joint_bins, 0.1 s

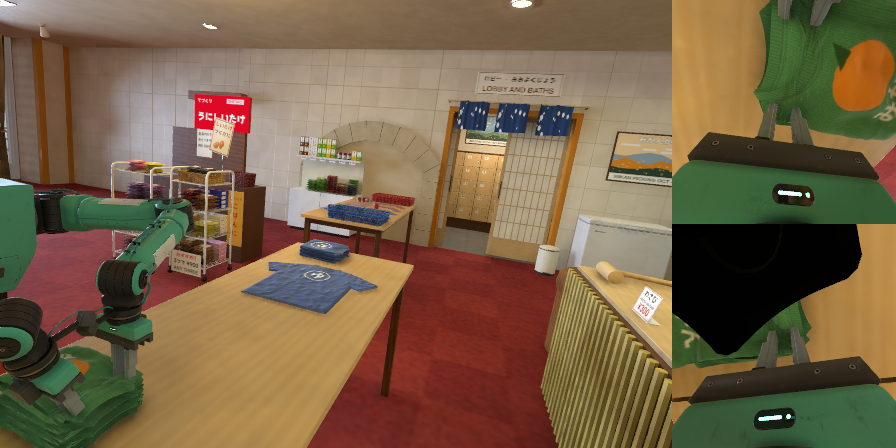R joints 82 29 -82 81 -81 76 -44, 666 -67 87, -4 40 -91, 100 8 -1, 20. L joints 96 19 -101 81 97 -82 -25, 653 49 88, 0 0 -100, -100 -7 0, 21. Torso joints 553. Base. Camera 1313 -428 593, -39 90 -20, 91 41 10

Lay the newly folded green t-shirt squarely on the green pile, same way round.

131 130 130 131 130 130 130 53 131 129 130 130 130 124 129 50 128 128 128 128
